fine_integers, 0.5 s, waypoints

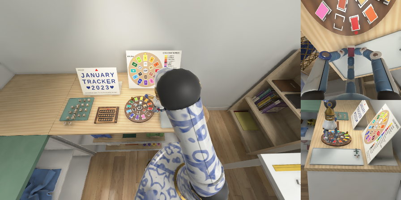R 387 271 68, 0 -1 -100, 89 -45 0, 17, tips 0 -17 146, 16 9 146, -13 8 145. Base. Camera 6 179 746, 52 22 -82, 39 -92 0
38689,27142,6754,26709,16410,-140,1722,0,-1690,14606,1570,913,14605,-1266,759,14491,0,0,0

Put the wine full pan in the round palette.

34909,33375,5051,28900,12123,-140,260,0,-1056,14319,822,253,14207,-859,538,14274,11,26,1
